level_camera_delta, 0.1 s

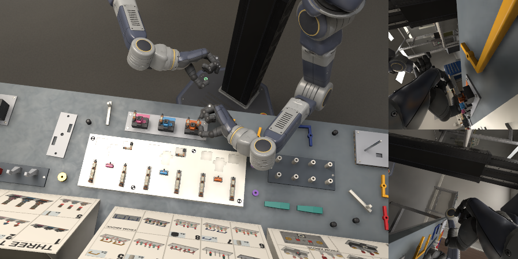R 84 913 509, 70 47 -53, 62 -4 78, 19, tips 16 23 107, 17 71 108, 6 44 74, -10 40 66, -21 39 60. L 34 955 388, -88 46 9, -10 1 -100, 12, tips 17 -28 107, 18 -65 108, 6 -45 63, -10 -43 56, -22 -42 51. Base. Camera 1006, 2 93 36, 100 -2 0

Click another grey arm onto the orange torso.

R500500500500500500501t500500500i500500500m500500499r500501499l500500500 L500503500500500500488t500493497i501508496m500500501r500500500l501500501 B500500500
